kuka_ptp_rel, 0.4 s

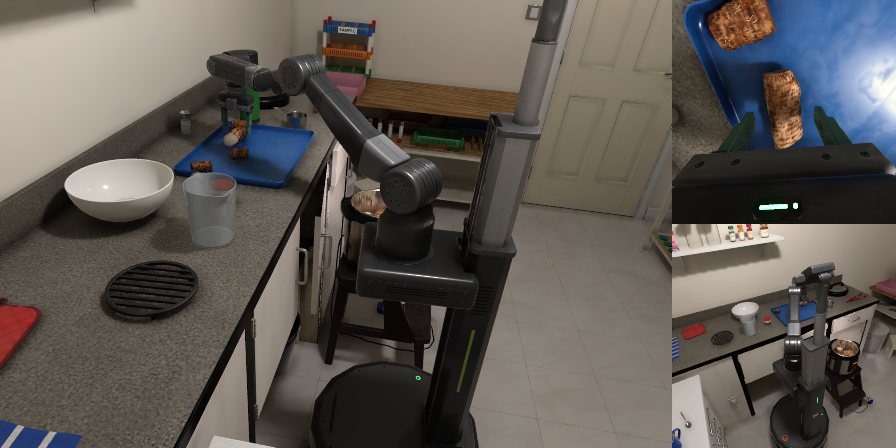R joints 35 70 19 0 89 65, 647 -484 1037, 3 -2 -100, -98 17 -3, 76. Torso joints 530. Base. Camera 154 1137 1640, 7 -86 -50, -99 -11 6

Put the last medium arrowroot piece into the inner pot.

PTP_REL {A1 -0.05, A2 0.94, A3 1.84, A4 0.00, A5 -2.79, A6 0.04}
